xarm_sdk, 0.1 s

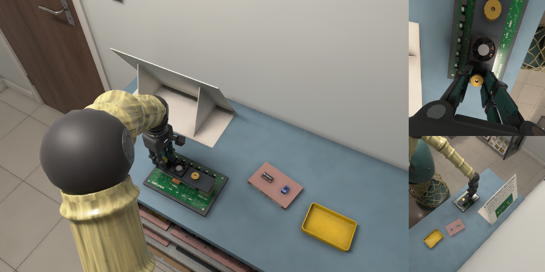R 693 -18 84, -1 0 -100, -92 38 1, 29. Base. Camera 129 -306 997, 59 15 -79, 22 -98 -3
arm.set_servo_cartesian([693.1, -17.9, 83.5, 179.6, -0.1, -112.6])
arm.set_gripper_position(220)
base.move(0.0, 0.0, 0.0)

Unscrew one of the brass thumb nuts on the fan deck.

arm.set_servo_cartesian([692.3, -18.1, 83.4, 179.5, -0.1, -111.6])
arm.set_gripper_position(145)
